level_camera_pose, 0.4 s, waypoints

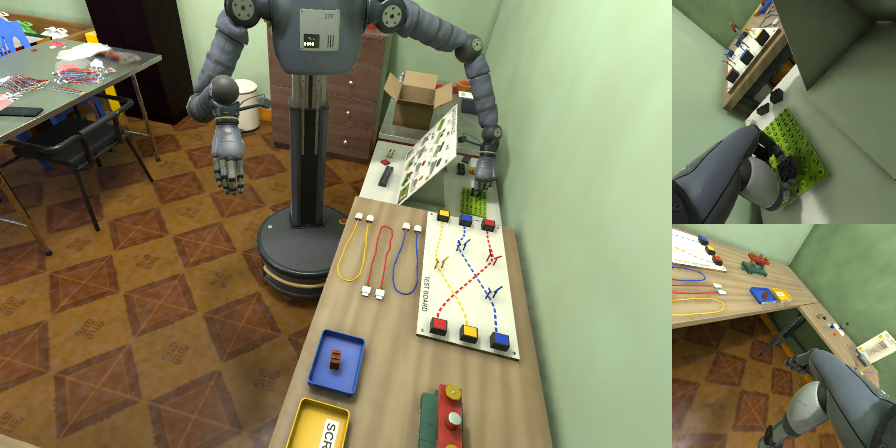R -225 585 822, 0 100 0, 18 0 -98, 96, tips 15 -12 123, 21 106 124, 4 106 125, -13 107 122, -28 104 102. L 602 820 1144, 13 99 0, 31 -4 95, 15, tips 15 -25 124, 15 -65 125, 6 -45 62, -10 -43 56, -22 -42 51. Base. Camera 845, 4 67 74, 100 -7 0
R444646455500600500518500402096t500500500i500500500m500500500r500500500l500500500 L650705536513599500531496595015t500500500i500500500m500500500r500500500l500500500 B500500500

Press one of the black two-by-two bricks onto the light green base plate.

L652705536512599498543496590000t504467488i506531486r500501500
